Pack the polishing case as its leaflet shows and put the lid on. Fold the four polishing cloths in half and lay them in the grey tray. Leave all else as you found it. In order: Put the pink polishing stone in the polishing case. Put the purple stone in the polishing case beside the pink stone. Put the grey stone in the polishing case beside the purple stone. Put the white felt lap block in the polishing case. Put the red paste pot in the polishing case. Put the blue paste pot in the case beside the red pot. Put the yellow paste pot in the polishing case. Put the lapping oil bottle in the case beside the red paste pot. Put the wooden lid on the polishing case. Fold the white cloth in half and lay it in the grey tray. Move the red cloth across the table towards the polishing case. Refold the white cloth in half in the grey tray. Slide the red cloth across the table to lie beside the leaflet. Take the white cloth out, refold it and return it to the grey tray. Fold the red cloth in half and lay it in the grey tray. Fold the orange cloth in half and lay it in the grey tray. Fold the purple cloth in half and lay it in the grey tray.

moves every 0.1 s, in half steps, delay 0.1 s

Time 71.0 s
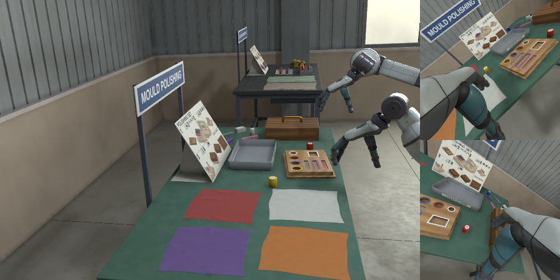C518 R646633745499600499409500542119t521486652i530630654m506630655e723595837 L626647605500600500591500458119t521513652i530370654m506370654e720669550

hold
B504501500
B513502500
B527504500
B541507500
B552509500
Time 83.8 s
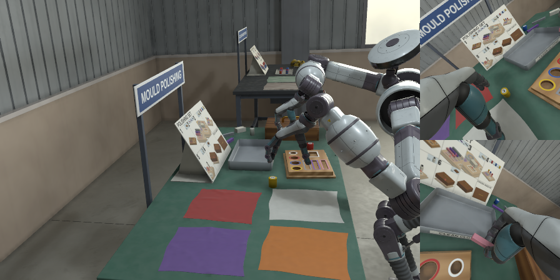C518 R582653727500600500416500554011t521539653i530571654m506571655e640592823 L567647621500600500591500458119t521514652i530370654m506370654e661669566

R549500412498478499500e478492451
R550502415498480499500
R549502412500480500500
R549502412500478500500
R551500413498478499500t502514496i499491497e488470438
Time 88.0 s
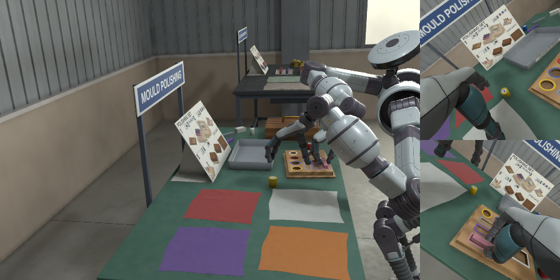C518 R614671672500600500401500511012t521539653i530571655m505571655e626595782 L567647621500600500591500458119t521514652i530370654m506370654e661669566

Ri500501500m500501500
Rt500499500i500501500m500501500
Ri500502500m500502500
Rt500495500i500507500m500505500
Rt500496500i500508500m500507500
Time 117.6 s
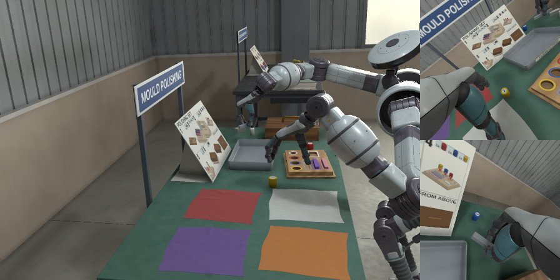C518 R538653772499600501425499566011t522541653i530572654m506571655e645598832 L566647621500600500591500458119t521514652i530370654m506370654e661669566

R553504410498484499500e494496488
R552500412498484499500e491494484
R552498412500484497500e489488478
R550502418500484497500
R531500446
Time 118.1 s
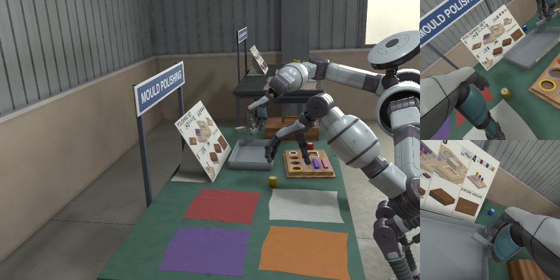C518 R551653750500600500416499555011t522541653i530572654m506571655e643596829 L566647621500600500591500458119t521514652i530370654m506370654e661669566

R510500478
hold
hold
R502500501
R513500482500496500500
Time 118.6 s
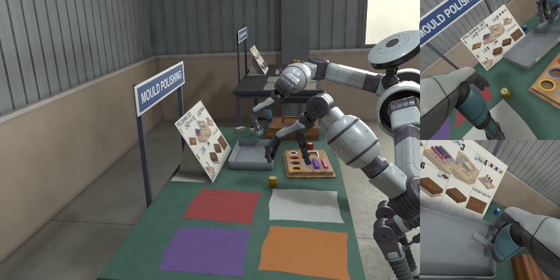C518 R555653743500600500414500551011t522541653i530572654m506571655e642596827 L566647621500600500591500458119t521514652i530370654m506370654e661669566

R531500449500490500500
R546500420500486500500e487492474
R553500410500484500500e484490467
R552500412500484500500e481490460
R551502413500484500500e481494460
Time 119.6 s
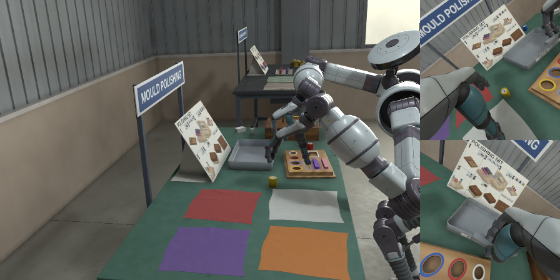C518 R575654708500600500405500531011t522541653i530572654m506571655e635593811 L566647621500600500591500458119t521514652i530370654m506370654e661669566

R551502413500484500500
R552502412500484500500e482494441
R552502412498484499500e483496437
R547512418498484499500e485498441
R541528431498486499500e485512448
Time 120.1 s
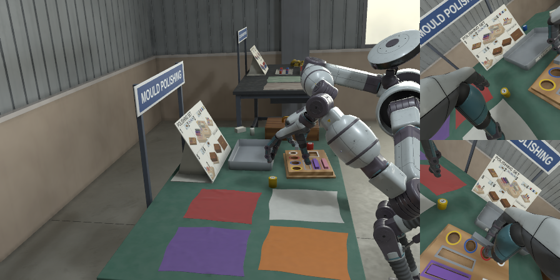C518 R589654686500600500401500517011t522541653i530572654m506571655e630592797 L566647621500600500591500458119t521514652i530370654m506370654e661669566

R530546450500490500500
R519554469
R508552486498498499500
R502546497
R500534500
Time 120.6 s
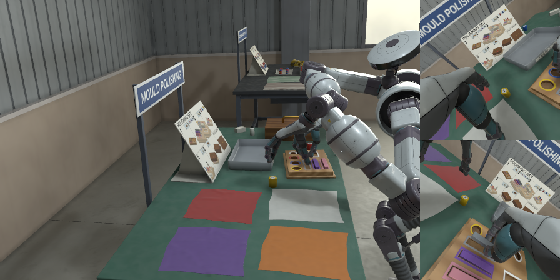C518 R595665674500600500400500510011t522541653i530572654m506571655e627597787 L566647621500600500591500458119t521514652i530370654m506370654e661669566

R499520502
R500512500
hold
hold
hold
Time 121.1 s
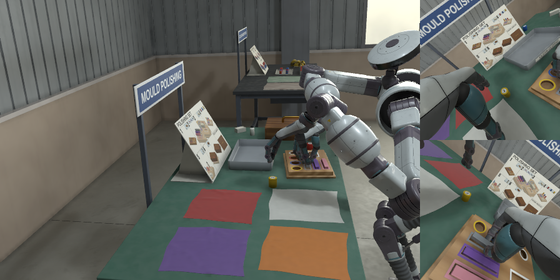C518 R595670674501600500400501510011t522541653i530572654m506571655e626601787 L567647621500600500591500458119t521514652i530370654m506370654e661669566

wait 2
R500500500502498501500
R500500500504498501500
R497502500506496499500
R497502500506496499500e498506499
Re497518498
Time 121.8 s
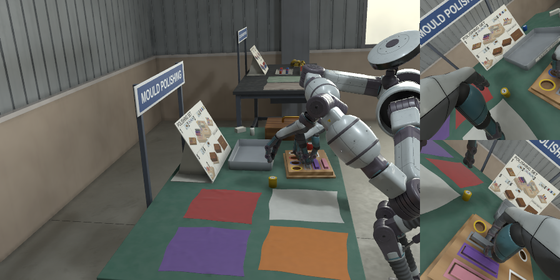C518 R595670675501600503400500508011t522541653i530572654m506571655e626600787 L567647621500600500591500458119t521514652i530370654m506370654e661669566

R500502500503498500500e496526499
Re496528499
R500504500t502514496i499493498m500492496
hold
R500502500
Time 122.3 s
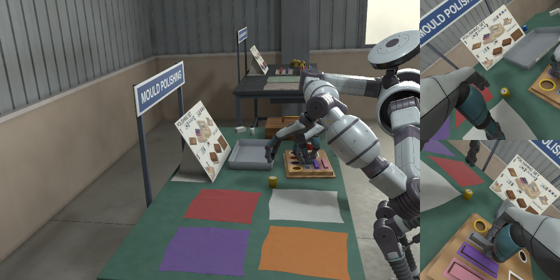C518 R595671675501600504400501506011t522541653i530573655m506571654e625605787 L566647621500600500591500458119t521514652i530370654m506370654e661669566

R500502500
hold
R498504499
hold
R500500500
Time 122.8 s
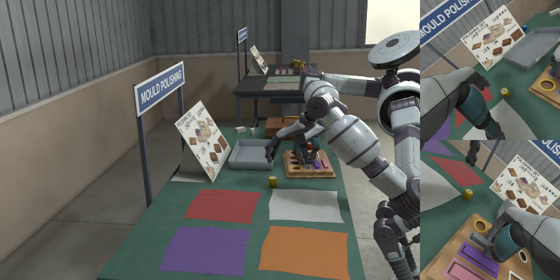C518 R595671675501600504400500506011t522540653i529572654m505571654e625606787 L567647621500600500591500458119t521514652i530370654m506370654e661669566

hold
hold
hold
Rt500514496m501493497
hold
Rt500512496i500494498m500494497
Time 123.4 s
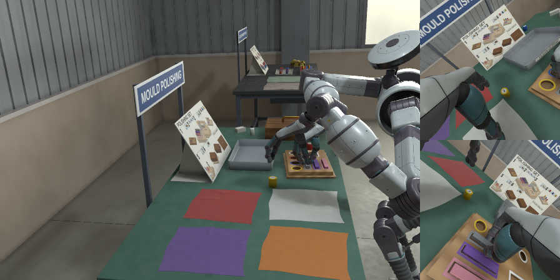C518 R595671675501600504400500506011t522540653i530572655m506571654e625606787 L567647621500600500591500458119t521514652i530370654m506370654e661669566

Rt500505499i500497499m500497499
Rt501500500i500501500m499500500
Rt500499500m500501500
Ri500501500
Rt500500499i500501500m500501500
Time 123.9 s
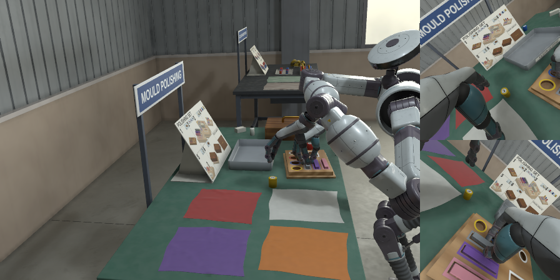C518 R595671675501600504400500506014t522538654i530573655m505572655e625606787 L567647621500600500591500458119t521514652i530370654m506370654e661669566

Rt500499500i500503500m500503500
Rt500496500i500506500m500504500
Rt500497500i500506500
Rt500499500i500503500
Ri500500501
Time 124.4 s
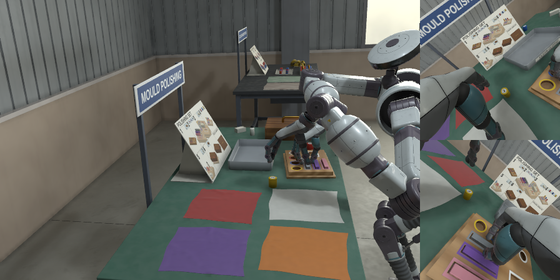C518 R595671675501600504400500506022t522535653i530579654m505576655e625606787 L567647621500600500591500458119t521514652i530370654m506370654e661669566

Ri500499500
Ri500499500
Rt500501500
Rm500501500
Ri500501500
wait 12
Rt499503500i500498500m501497500
Rt499505500i500496500m501495500
Rt499505500i500495500m500495500
Rt500505500i500495500m500495500
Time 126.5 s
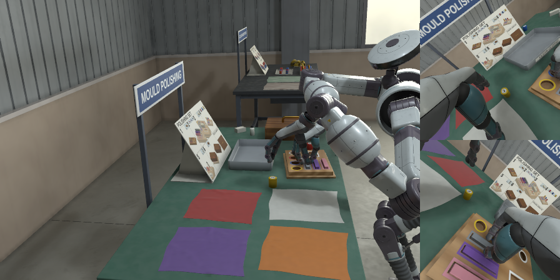C518 R595671675501600504400500506015t521540653i530576655m506573655e625606787 L567647621500600500591500458119t521514652i530370654m506370654e661669566

Rt500501500i500495500m500495500
Ri500497500m500500499
Rt500505499i500498499m500499499
Rt501508498m500499499
Ri500498499m500498500
Ri500497499
Rm500497499
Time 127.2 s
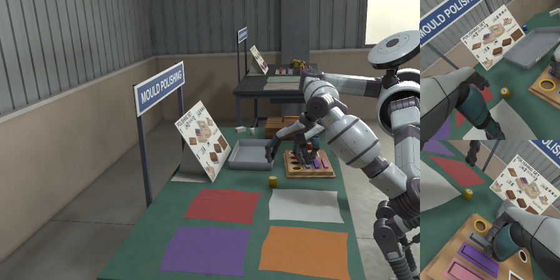C518 R595671675501600504400500506009t522542653i530573655m506571655e625606787 L567647621500600500591500458119t521514652i530370654m506370654e661669566

Rt500505499
hold
hold
R498502499
R500502497
R500502497
R500502497
R500502497
R500502497
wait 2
Rt501503499i500499500m500499500
Rt500501500i500499500m500499500
Rt500499500i500501500m500501500
hold
Rt500499500i500502500m500502500
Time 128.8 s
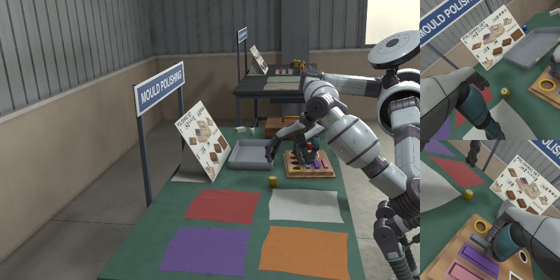C518 R595671674501600504400500507011t521541654i530573654m506571655e625606786 L567647621500600500591500458119t521514652i530370654m506370654e661669566

Rt500499500i500502500m500502500
Rt500496500i500504500m500505500
Rt501495500i500505500m500507500
Ri500503500m500505500
Rt501499500i500502500
Rt500501500
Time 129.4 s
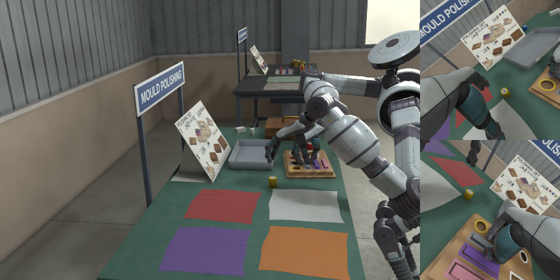C518 R595671674501600504400500506022t521536654i530579654m505579655e625606786 L567647621500600500591500458119t521514652i530370654m506370654e661669566

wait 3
R500488500t500498500i500502501m500502500
R500476500t500495500i500506500m500506500
R500458500t500492500i500509500m500509500
R499446502t500490500i500510500m500511500
R495434511500502500500t500490500i500510500m500510500e511450508
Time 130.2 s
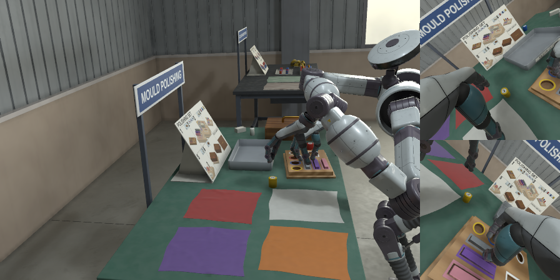C518 R595665674501600504400500507035t521531654i530586655m505586655e625604786 L566647621500600500591500458119t521514652i530370654m506370654e661669566

R490430525500506500500e521418522
R478440556499510502500e526426543
R469460583499516502500e525462566
R461484602498518499500e522492577
R457494607500520500500e522500577
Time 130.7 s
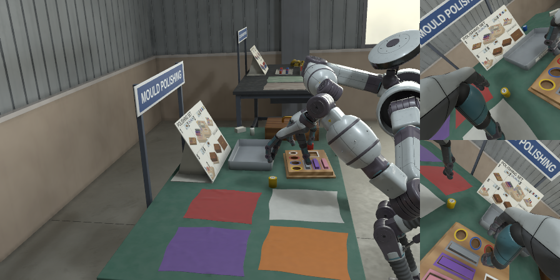C518 R590652686500600503401499515051t521522654i530594655m505594655e630590794 L567647621500600500591500458119t521514652i530370654m506370654e661669566

R457500607500520500500e525502579
R461498605500520500500
R461500605500520500500
R460498606500520500500
R458500605500520500500e530502562
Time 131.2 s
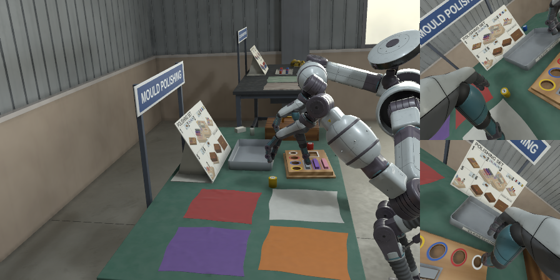C518 R580651713501600502405500531052t521522654i530594655m505594655e636592813 L567647621500600500591500458119t521514652i530370654m506370654e661669566

R458498605502520501500e532496559
R459496603502520501500e531500556
R461500605500518500500e531506553
R458498605500518500500
R458498605502520501500
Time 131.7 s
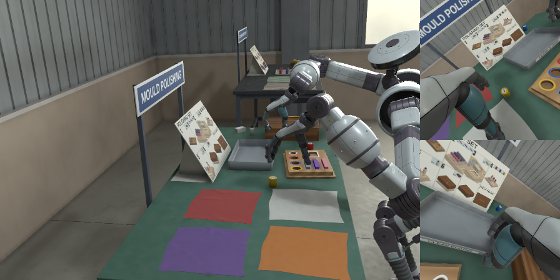C518 R570651739501600502411500546052t521522654i530594655m505594655e644593829 L567647621500600500591500458119t521514652i530370654m506370654e661669566

R459498603502520501500
R459500603500520500500e529502539
R460500606499520502500
R460498606500520503500
R460498606502520501500
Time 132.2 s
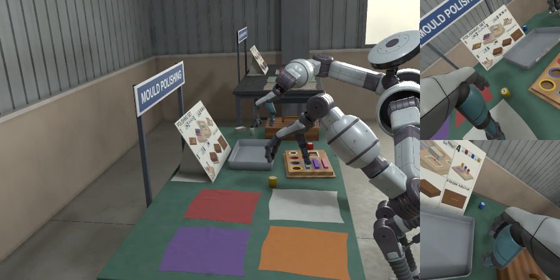C518 R559650766501600501421500561052t521522654i530594655m505594655e651594840 L567647621500600500591500458119t521514652i530370654m506370654e661669566

R459498603500520500500e522506528
R459498603500520500500e520504524
R459498603500520503500e516502519
R460500606500520503500e515506518
R458500605500518503500e509504511
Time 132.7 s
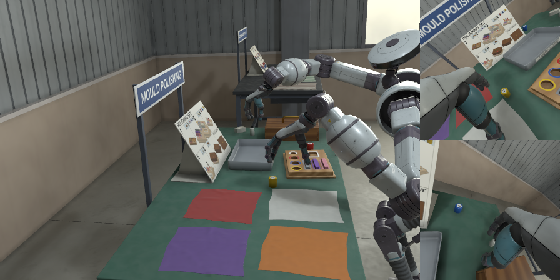C518 R549650792501600501433500574052t521522654i530594655m505594655e656596846 L567647621500600500591500458119t521514652i530370654m506370654e661669566

R458498605502518501500
R459498603502520501500e501522508
R459496603500520503500
R459506603500520503500
R463526594502516501500
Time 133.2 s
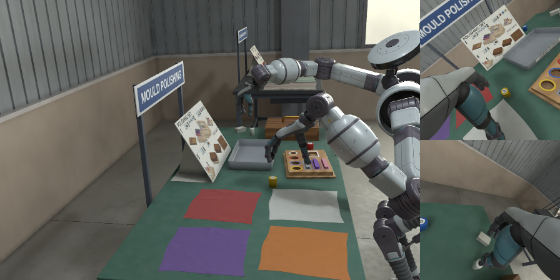C518 R539649818500600500446500584052t521522654i530594655m505594655e657600848 L567647621500600500591500458119t521514652i530370654m506370654e661668566

R468546578502514501500
R476566552e493534500
R486570527500504503500e498530503
R495564511
R499552502
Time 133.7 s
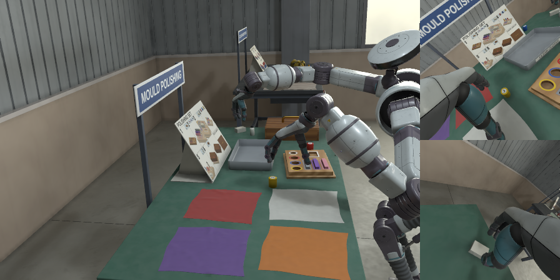C518 R533662833500600500453500588052t521522654i530594655m505594655e655607848 L566647621500600500591500458119t521514652i530370654m506370654e661669566

R500536500
R498524499
hold
hold
R500500500
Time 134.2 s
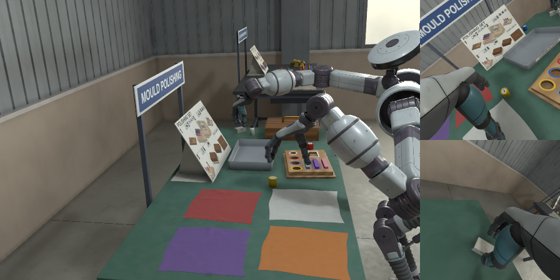C518 R532669834500600500453500588052t521522654i530594655m505594655e655611849 L567647621500600500591500458119t521514652i530370654m506370654e661669566

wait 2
R500504500
R500506500
R500512500
R500514500
R500518500
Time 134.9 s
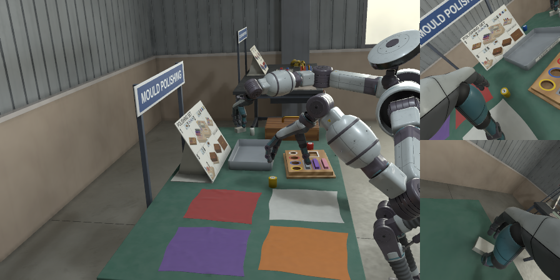C518 R532671834500600500453500588052t521522654i530594655m505594655e655612849 L567647621500600500591500458119t521514652i530370654m506370654e661669566

R498518499
R498518499
R498516499
R500514500e497500498
R500510500
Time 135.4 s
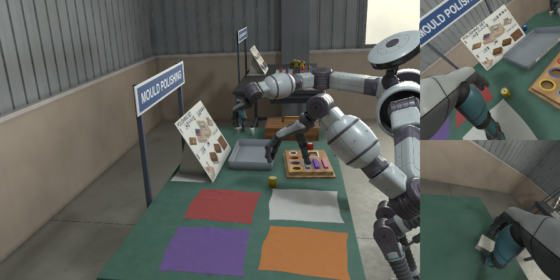C518 R532675833500600500453500588052t521522654i530594655m505594655e655615849 L567647621500600500591500458119t521514652i530370654m506370654e661669566

R500504500
hold
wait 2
Rt500507500i500496500m500496500
Rt500509500i500495500m500495500
Ri500495500m500495500
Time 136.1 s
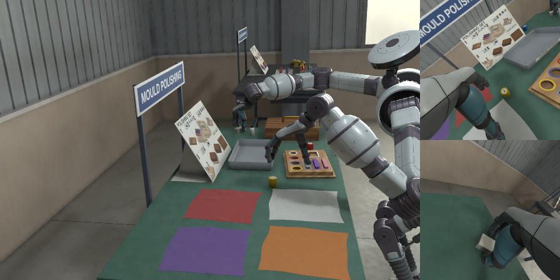C518 R532676833499600500453500588049t521524654i530593655m505593655e655614849 L567647621500600500591500458119t521514652i530370654m506370654e661669566

Rt500506500i500495500m500495500
Rt500505500i500495500m500495500
Rt500505500i500495500m500495500
Rt500501500i500495500m500494500
Rt500503499i500498500m500499500
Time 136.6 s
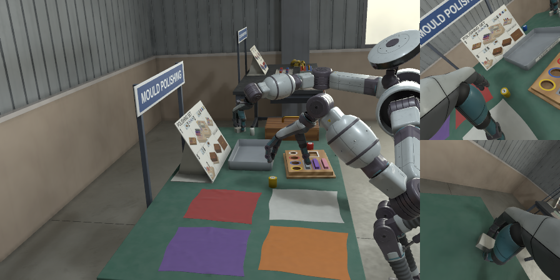C518 R532676833499600500453500588032t521533654i530586655m505586655e655614849 L567647621500600500591500458119t521514652i530370654m506370654e661669566

Rt501508498i500497499m500498499
Rt501514496i500495498m501498498
Ri500493498m501496498
Ri500492498m500495498
hold
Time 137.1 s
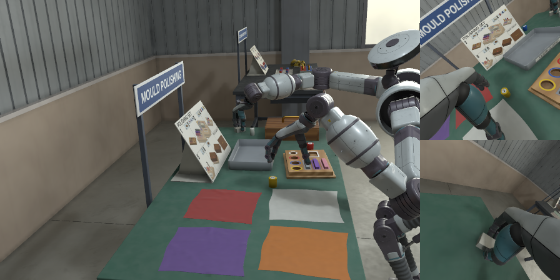C518 R532676833499600500453500588029t522535653i530585654m506585654e655614849 L567647621500600500591500458119t521514652i530370654m506370654e661669566

hold
R500492500
R500482500
R500466500
R500452500
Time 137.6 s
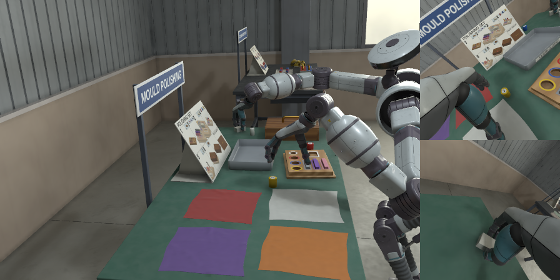C518 R532675833499600500453500588029t522535653i530585654m505585654e655614849 L566647621500600500591500458119t521514652i530370654m506370654e661669566

R500436500
R501424498e501460496
R506412492e503450495
R512404479501496498500e508446496
R529422452501490498500e515458506
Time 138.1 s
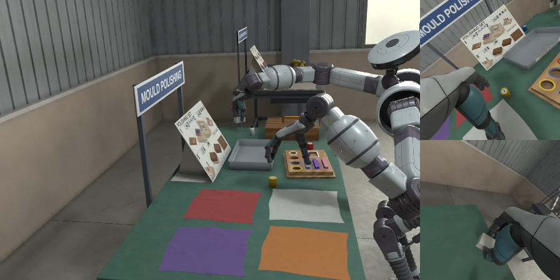C518 R532659833499600500453500588029t522535653i530585654m505585654e656606848 L566647621500600500591500458119t521514652i530370654m506370654e661669566

R546452427500484500500e523472516
R556484410498480499500e521490519
R558492404498478499500e522488518
R559502402500478497500
R560506400500478497500
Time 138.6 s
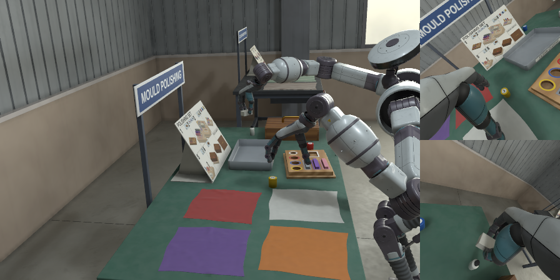C518 R543647815499600500442499581029t522535653i530585654m505585654e660599851 L567647621500600500591500458119t521514652i530370654m506370654e661668566

R559504402498478499500e507494505
R559506402498480499500
R559504402498480499500
R560504400498478499500e493498493
R559504402500478497500e493496493
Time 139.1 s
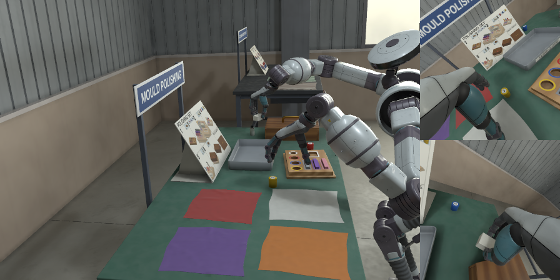C518 R558648791499600501428499569029t522535653i530585654m505585654e662598852 L567647621500600500591500458119t521514652i530370654m506370654e661669566

R559504402500478497500e488494486
R560506400497478498500e486498485
R558504399498478499500e482492480
R559504402498478499500e480494479
R559502402498478499500e477494474
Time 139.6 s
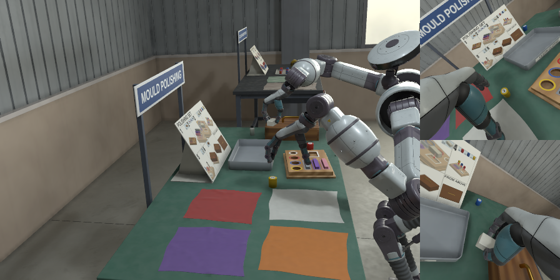C518 R573649767499600501416499555029t522535653i530585654m505585654e659597849 L567647621500600500591500458119t521514652i530370654m506370654e661669566

R559506402500478497500e473496472
R559504402500478497500e469492461
R557504401498480499500e467494460
R559504402498480499500e467494457
R558502404498478499500e466492452
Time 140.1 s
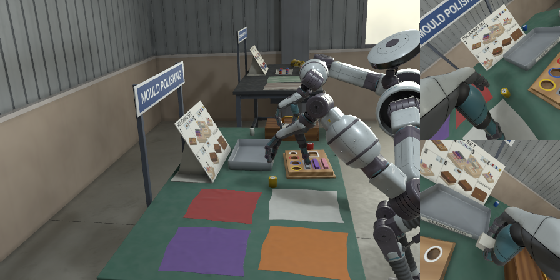C518 R588650742500600500408499538029t522535653i530585654m505585654e652595841 L566647621500600500591500458119t521514652i530370654m506370654e661669566

R558504404498478499500e465492449
R558502404500478500500
R559508405500478500500
R553516410498480499500
R548532421498484499500e466508444
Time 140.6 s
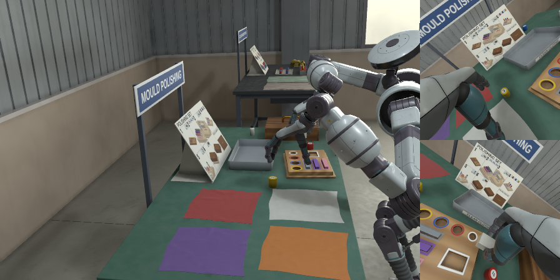C518 R602651718499600501402499520029t522535653i530585654m505585654e643593827 L567647621500600500591500458119t521514652i530370654m506370654e661668566

R533550445498488499500
R519560469
R508558489
R501548498
R500532500500498500500
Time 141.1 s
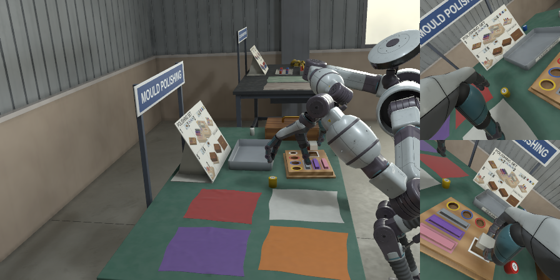C518 R610663705500600500401500512029t522535653i530585654m505585654e636598818 L567647621500600500591500458119t521514652i530370654m506370654e661668566

R500520500e499506502
R501508498500500500500
hold
R500500500
hold
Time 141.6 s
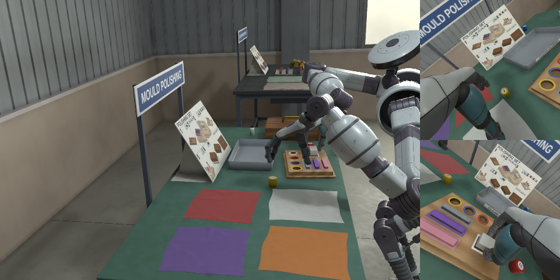C518 R610668705500600500401500511029t522535653i530585654m505585654e636601818 L567647621500600500591500458119t521514652i530370654m506370654e661669566

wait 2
R500502500t500511498m501495499
hold
R502504501
R502504501
R500506500
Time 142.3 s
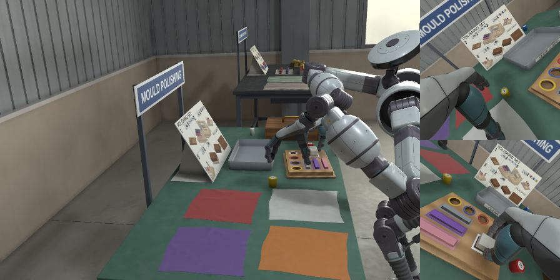C518 R610668705500600500401500511029t521535653i530584654m506585655e636601818 L566647621500600500591500458119t521514652i530370654m506370654e661669566

hold
R501504498
R501504498
R502504501
R500504500
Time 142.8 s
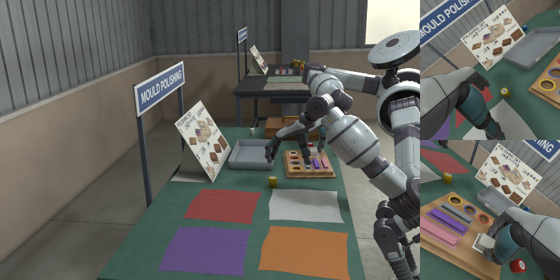C518 R610670705500600500401500511029t521535653i530584654m506585655e635602817 L567647621500600500591500458119t521514652i530370654m506370654e661669566

R500504500
R500504500
R500504500
R500504500
R500504500
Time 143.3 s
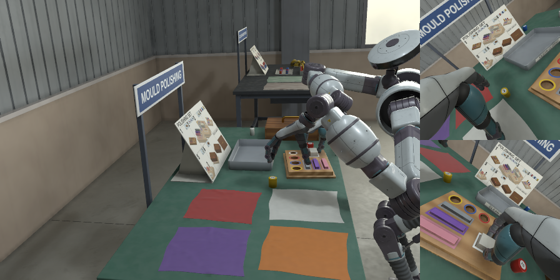C518 R610671705500600500401500511029t521535653i530584654m506585655e635603818 L567647621500600500591500458119t521514652i530370654m506370654e661669566

R500504500
R500504500
R500504500
R500500500
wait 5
Rt501508498i500495499m500497499
Rt500502500i500499500m500499500
Rt500499500i500501500m500501500
hold
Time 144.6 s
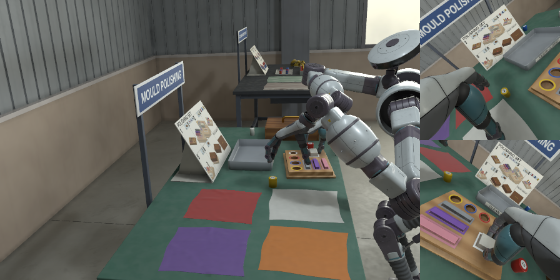C518 R610671705500600500401500511031t521534654i530585655m506585655e635603818 L567647621500600500591500458119t521514652i530370654m506370654e661669566

Rt500499500i500501500m500501500
Rt500499500i500501500m500501500
Rt500496500i500504500m500504500
Rt500490500i500507500m500507500
Rt500488499i500507500
Rt501490499i500503500m500502500
